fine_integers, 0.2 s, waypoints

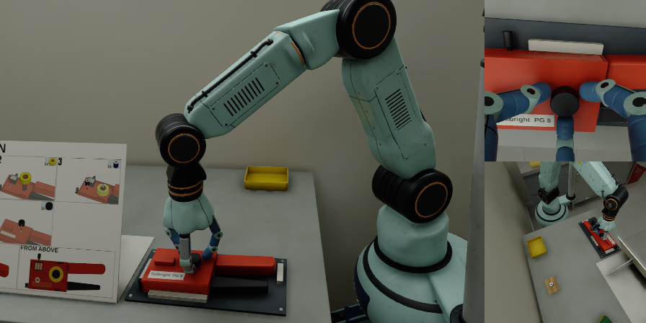R 409 183 56, 0 0 -100, -90 45 0, 32, tips 0 -24 146, 21 12 146, -20 12 146. Camera 237 656 508, 13 -89 -44, -99 -13 -3
40930,18272,5575,-16524,26692,-60,3170,0,-2407,14600,2099,1212,14644,-2014,1158,14589

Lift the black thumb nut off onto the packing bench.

40931,18284,5570,-10099,29734,-66,3360,0,-2413,14598,2204,1231,14643,-2126,1218,14589
